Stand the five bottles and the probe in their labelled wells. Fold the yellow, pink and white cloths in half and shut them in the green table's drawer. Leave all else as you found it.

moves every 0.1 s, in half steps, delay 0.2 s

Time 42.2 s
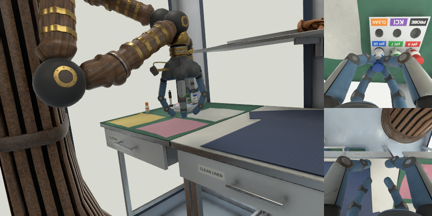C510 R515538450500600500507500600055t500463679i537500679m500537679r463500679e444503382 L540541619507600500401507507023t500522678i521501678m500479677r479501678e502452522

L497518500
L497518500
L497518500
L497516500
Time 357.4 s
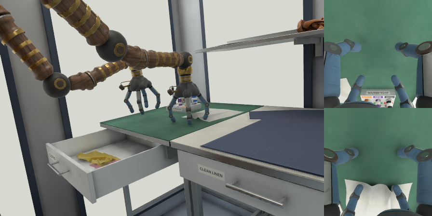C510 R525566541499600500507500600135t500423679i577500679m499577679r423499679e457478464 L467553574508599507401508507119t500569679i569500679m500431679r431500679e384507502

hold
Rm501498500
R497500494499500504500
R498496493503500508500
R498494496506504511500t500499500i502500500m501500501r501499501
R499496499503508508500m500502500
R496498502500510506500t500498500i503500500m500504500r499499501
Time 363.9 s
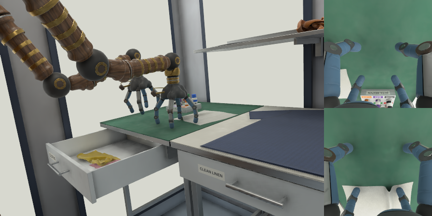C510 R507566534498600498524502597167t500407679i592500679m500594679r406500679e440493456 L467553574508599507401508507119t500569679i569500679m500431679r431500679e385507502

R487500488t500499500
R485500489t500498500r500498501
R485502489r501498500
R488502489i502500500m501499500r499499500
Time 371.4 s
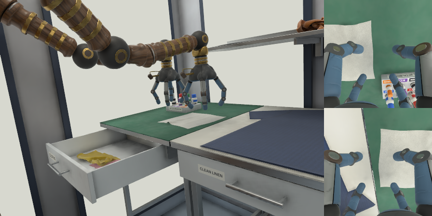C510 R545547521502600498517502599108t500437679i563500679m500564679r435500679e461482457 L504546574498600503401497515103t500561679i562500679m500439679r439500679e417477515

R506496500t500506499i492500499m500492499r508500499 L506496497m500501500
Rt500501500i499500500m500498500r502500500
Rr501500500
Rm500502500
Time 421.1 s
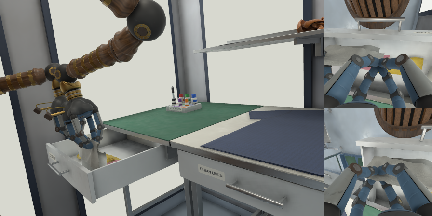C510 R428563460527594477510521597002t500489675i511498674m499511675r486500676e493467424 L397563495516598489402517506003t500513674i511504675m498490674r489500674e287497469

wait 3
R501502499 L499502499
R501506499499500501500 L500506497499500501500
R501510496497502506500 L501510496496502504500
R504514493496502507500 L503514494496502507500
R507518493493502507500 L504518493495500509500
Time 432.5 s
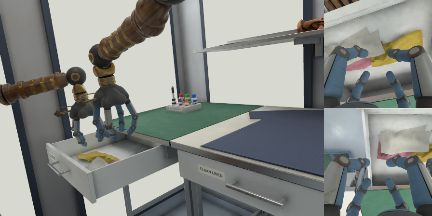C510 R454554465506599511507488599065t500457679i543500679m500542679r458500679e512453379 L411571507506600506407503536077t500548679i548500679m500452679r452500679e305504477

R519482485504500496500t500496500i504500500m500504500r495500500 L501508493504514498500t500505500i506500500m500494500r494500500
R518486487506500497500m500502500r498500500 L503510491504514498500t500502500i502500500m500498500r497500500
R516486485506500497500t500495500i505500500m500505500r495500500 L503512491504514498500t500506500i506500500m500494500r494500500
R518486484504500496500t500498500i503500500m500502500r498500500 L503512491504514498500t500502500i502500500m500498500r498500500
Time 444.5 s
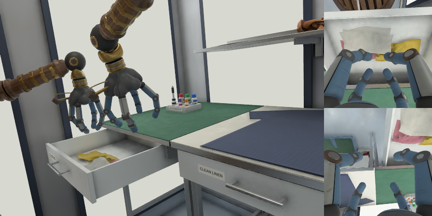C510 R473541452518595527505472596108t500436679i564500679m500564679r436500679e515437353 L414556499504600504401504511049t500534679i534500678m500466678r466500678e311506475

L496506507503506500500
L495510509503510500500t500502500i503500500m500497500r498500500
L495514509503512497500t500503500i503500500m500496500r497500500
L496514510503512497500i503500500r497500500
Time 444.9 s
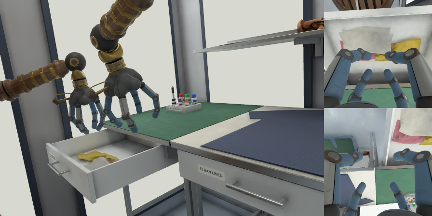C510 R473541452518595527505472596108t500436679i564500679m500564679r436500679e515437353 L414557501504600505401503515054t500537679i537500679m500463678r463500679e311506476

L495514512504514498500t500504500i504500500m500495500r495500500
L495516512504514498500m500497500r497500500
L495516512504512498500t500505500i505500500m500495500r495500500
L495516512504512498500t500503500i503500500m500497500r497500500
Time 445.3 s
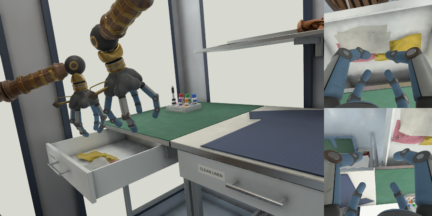C510 R473541452518595527505472596108t500436679i564500679m500564679r436500679e515437353 L414560503506600507403504525063t500541679i541500679m500459679r459500679e309505476

L495516512504514498500t500505500i505500500m500495500r494500500
L495516512504514498500t500502500i503500500m500497500r497500500
L496514513504514498500t500505500i506500500m500495500r495500500
L496514513504514498500t500503500i503500500m500497500r497500500
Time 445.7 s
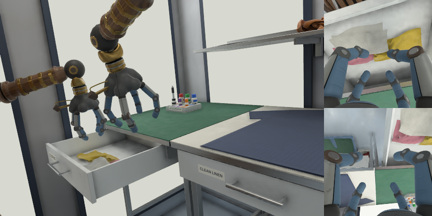C510 R473541452518595527505472596108t500436679i564500679m500564679r436500679e515437353 L413564505507599509406504534073t500546679i546500679m500454679r454500679e307505477

L495514512504514498500t500506500i506500500m500494500r494500500
L495516512504512498500t500502500i503500500m500497500r497500500
L495516512506512497500t500505500i506500500m500494500r494500500
L495516512504514498500t500502500i503500500m500497500r497500500
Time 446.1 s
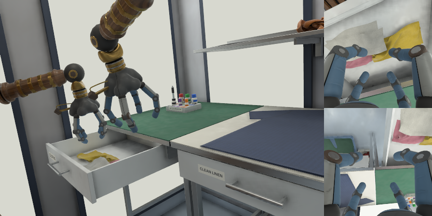C510 R473541452518595527505472596108t500436679i564500679m500564679r436500679e515437353 L413568508509599511410503544083t500552679i551500679m500449679r449500679e305504478

L495516512504514498500t500506500i506500500m500494500r494500500e489496512
L498514511503514497500t500503500i502500500m500498500r498500500
L495514512503512497500t500506500i505500500m500495500r495500500
L495516512504512498500t500502500i502500500m500497500r497500500
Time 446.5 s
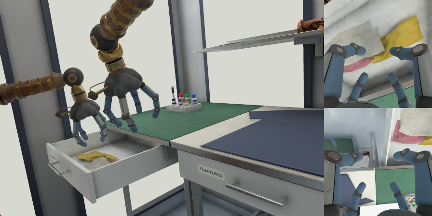C510 R473541452518595527505472596108t500436679i564500679m500564679r436500679e515437353 L412571511511599513415503553094t500557679i557500679m500443679r444500679e302503479

L495516512504514498500t500505500i506500500m500494500r494500500
L495516512504514498500t500502500i503500500m500497500r497500500
L495516512504514498500t500506500i506500500m500494500r494500500
L496514510504514498500t500502500i503500500m500498500r497500500
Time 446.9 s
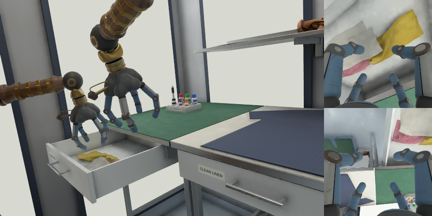C510 R473541452518595527505472596108t500436679i564500679m500564679r436500679e515437353 L412575514514598514421502562103t500561679i561500679m500439679r439500679e300503480

L496514510504512498500t500506500i506500500m500494500r494500500
L495516512506512497500t500502500i503500500m500497500r497500500
L496518513504512496500t500506500i506500500m500494500r494500500
L496520510503512497500t500502500i503500500m500497500r498500500
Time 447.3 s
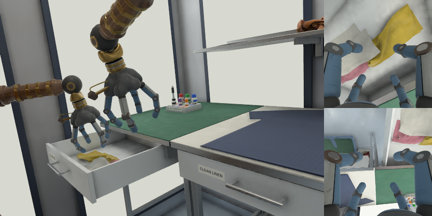C510 R473541452518595527505472596108t500436679i564500679m500564679r436500679e515437353 L412578516516597516428501570113t500566679i566500679m500434679r434500679e299502482

L490526507503510500500t500504500i505500500m500495500r496500500
L492532506t500503500i503500500r497500500
L490536505500502500500
L494538503500502500500
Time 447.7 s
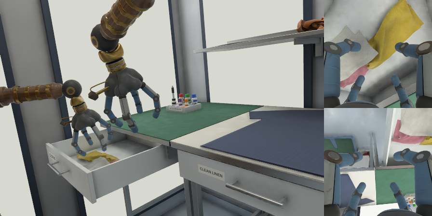C510 R474541451518595527505472596108t500436679i564500679m500564679r436500679e515437353 L412583518519597517434500575122t500570679i571500679m500429679r430500679e298502482

L494534500
L497526500
L497518500
L499512501
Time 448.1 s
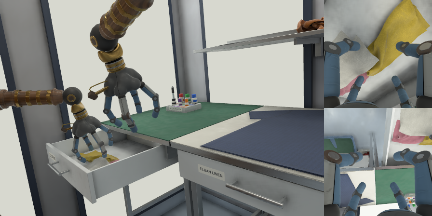C510 R473541452518595527505472596108t500436679i564500679m500564679r436500679e515437353 L411591518518597517435500576125t500572679i572500679m500428679r428500679e299502482

L499508499
L500506500
hold
L499500499
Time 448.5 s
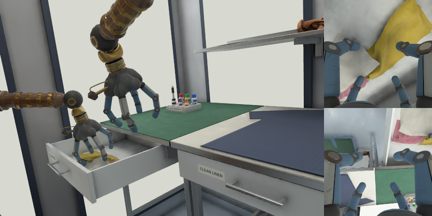C510 R473541452518595527505472596108t500436679i564500679m500564679r436500679e514437353 L411594518518597517435500576125t500572679i572500679m500428679r428500679e299502483

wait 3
L497500500
Li501499500
L494500497
L493500496i502499501
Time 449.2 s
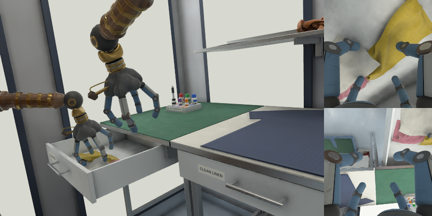C510 R473541452518595527505472596108t500436679i564500679m500564679r436500679e515437353 L411594518518597516435500576125t500572679i571500679m500428679r428500679e299502482

L493500493
L490502493
L487502496
L486502498
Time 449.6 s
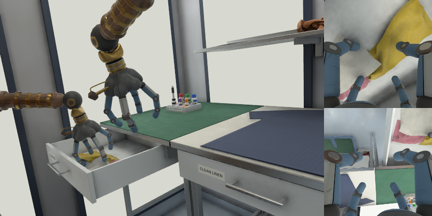C510 R474541452518595527505472596108t500436679i564500679m500564679r436500679e515437353 L411594517518597516435500576125t500572679i571500679m500428679r428500679e298502482

L484502496
L481502496i503500500
L479504497
L479504497i501500499
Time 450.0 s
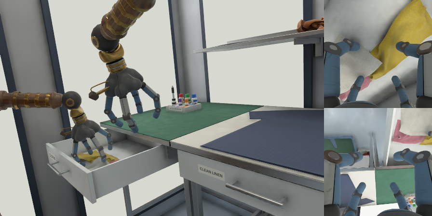C510 R474541451518595527505472596108t500436679i564500679m500564679r436500679e515437353 L410593515519597517435500576125t500572679i573500679m500428679r428500679e297501482

L476504497i499500499
R492496503 L495500506500500500500 B500500500
B500500500
L493502507500500500500
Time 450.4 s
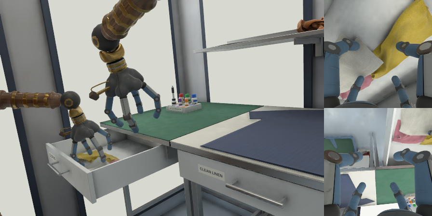C510 R474541451518595527505472596108t500436679i564500679m500564679r436500679e515437353 L410593514519597517435500576125t500572679i573500679m500428679r428500679e296501482

hold
hold
L492500500e507504493
Le508506483
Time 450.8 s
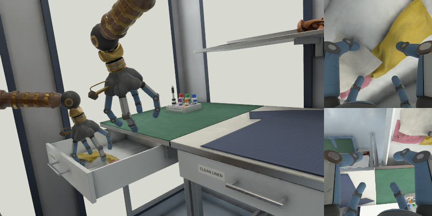C510 R474541451518595527505472596108t500436679i565500679m500564679r436500679e515437354 L410593515519597517435500576125t500572679i572500678m500428679r428500679e297501482

L497498500
Le511504485
L501500499e504502501 B500500500
hold
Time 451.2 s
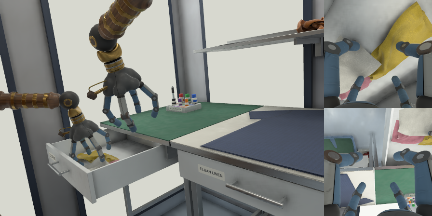C510 R473541452518595527505472596108t500436679i565500679m500564679r436500679e514437353 L409593516519597517435500576125t500572679i572500678m500428679r428500679e297501479

hold
L497496500
L499492499t500498500i498500500m500502500r501500500
L500486500t500496500i495500500m500505500r505500500
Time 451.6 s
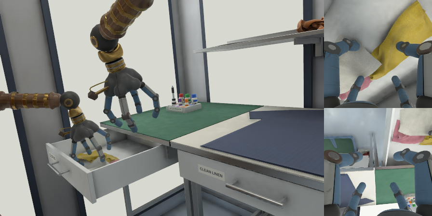C510 R473541452518595527505472596108t500436679i565500679m500564679r436500679e515437353 L409593516519597517435500576125t500572679i572500678m500428679r428500679e297502480

L501482501t500499500i498500500m500502500r502500500
L504478501t500498500i496500500m500503500r504500500
L506476500t500493499i490500499m500510499r510500499
L504474498500496500500t500497500i497500500m500503500r503500500
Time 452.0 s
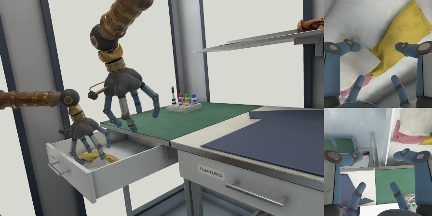C510 R473541452518595527505472596108t500436679i565500679m500564679r436500679e515437353 L410589516519597517435500576119t500570679i569500678m500431679r431500679e297501480

L504472496497492500500t500494499i492500499m500508499r508500499
L504474493496490502500t500499501i500500501m500500501r499500501
L505474491496488502500t500497500i496500500m500505500r505500500
L505474488496484502500i500500501m500501501r500500501
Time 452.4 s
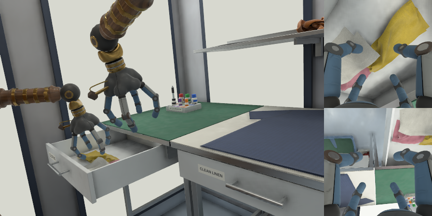C510 R473541452518595527505472596108t500436679i565500679m500564679r436500679e515437353 L411584515518597516431501572105t500563678i561500678m500438678r439500678e298502479

L505474488496484502500t500497500i496500500m500504500r505500500
L505472488496484502500t500490498i486500497m500514497r514500497
L505474488494484500500t500497500i496500500m500504500r504500500
L507474487494482500500r501500500
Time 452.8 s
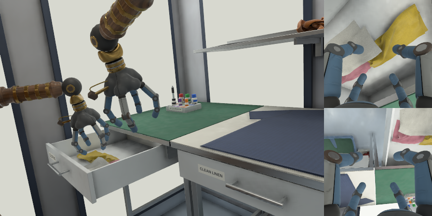C510 R473541452518595527505472596108t500436679i565500679m500564679r436500679e515437353 L413578512515598515423502563095t500559678i556500678m500444678r444500678e301503478

L504474487496482502500t500496500i496500500m500505500r505500500
L504474487496484502500t500496501i498500501m500501501r501500501
L505474488496484502500t500496501i497500501m500503501r502500501
L505474488496484502500t500496501i499500501
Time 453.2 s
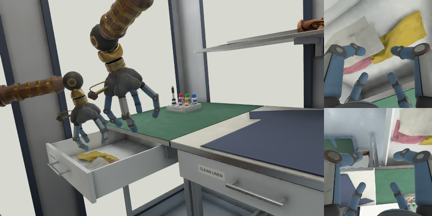C510 R473541452518595527505472596108t500436679i565500679m500564679r436500679e515437353 L414573509513598513415504552086t500554678i552500678m500449678r449500678e303504476

L505474488493484502500t500495498i493500498m500508498r508500498
L505474488493482502500t500498500i498500500m500503500r502500500
L505472488496482502500t500497499i496500499m500504499r504500499
L504474487496484502500t500491498i488500497m500512497r512500497
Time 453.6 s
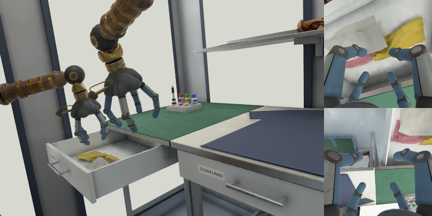C510 R473541452518595527505472596108t500436679i565500679m500564679r436500679e515437353 L415567507510599511409505541077t500549678i548500678m500453678r453500678e307505475

L504474487496484502500t500497500i497500500m500504500r503500500
L505474488494484500500t500498501i498500501m500501501r502500501
L505474488494484500500t500499502i500500502m500500502r500500502
L502474489494484503500t500497501i498500501r503500501
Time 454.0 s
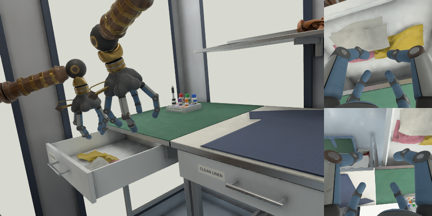C510 R473541452518595527505472596108t500436679i565500679m500564679r436500679e515437353 L417561504508599509404505528067t500545678i543500678m500458678r458500678e310506475

L502474489494484503500t500495500i496500500m500504500r504500500
L504476490496484502500t500497500i498500500m500502500r501500500
L503480491497486500500t500493498i491500497m500510497r509500497
L501486493497490500500t500498500i499500500m500501500r501500500
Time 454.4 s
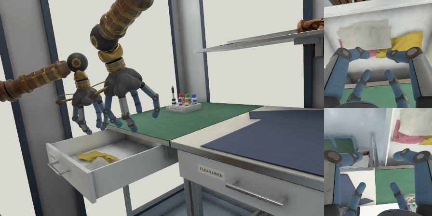C510 R473541452518595527505472596108t500436679i565500679m500564679r436500679e515437353 L418556501506600506401505516060t500540679i540500678m500461679r460500679e314506474

L501490496497494500500t500498499i498500499m500503499r503500499
Lt500493498i491500497m500509497r509500497
L497498500t500500501i501500501m500499501r499500501
Lt500497499i497500499m500504499r504500499
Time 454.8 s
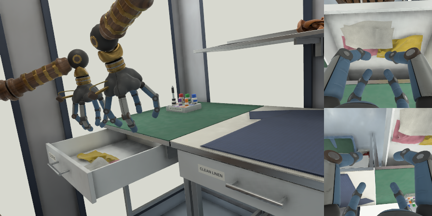C510 R473541452518595527505472596108t500436679i565500679m500564679r436500679e515437353 L419554500505600505401505511049t500535677i535500677m500467677r466500677e316507474

Lt500504501i505500502m500494502r494500502
Lt500503501i503500502
Lr496500502
B497499500
B488495500
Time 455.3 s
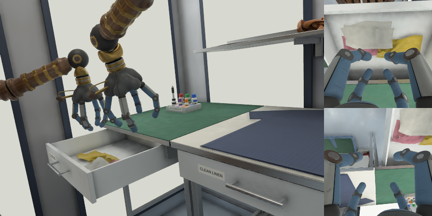C510 R473541452518595527505472596108t500436679i565500679m500564679r436500679e515437353 L419554500505600505401505511053t500537678i537500678m500464678r464500678e316507474

B475489500
B462483500
B452479499
B447477499
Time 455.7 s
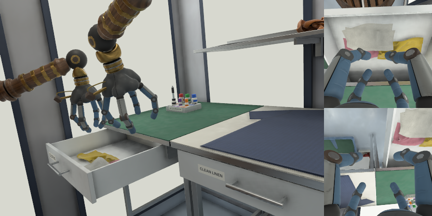C510 R470541446518595526505473596109t500436679i565500679m500564679r436500679e510437343 L415554494505600504401505511054t500537679i537500679m500463678r463500679e311507465

B447477500
B452478500
B460482500
B471487500
